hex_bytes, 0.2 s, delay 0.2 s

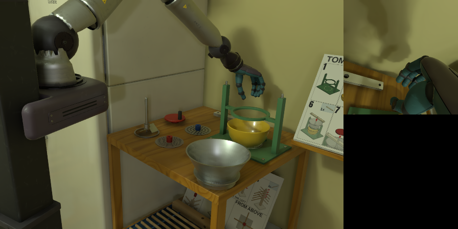R 296 330 1171, 17 98 3, 89 -17 42, 30, tips 15 25 124, 21 70 125, 4 70 125, -13 70 121, -27 72 110. Base. Camera 483, 0 33 94, 100 -1 0

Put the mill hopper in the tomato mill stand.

63D6D17137647FB863AF4800800800800800800800800800800800800800800800800800800
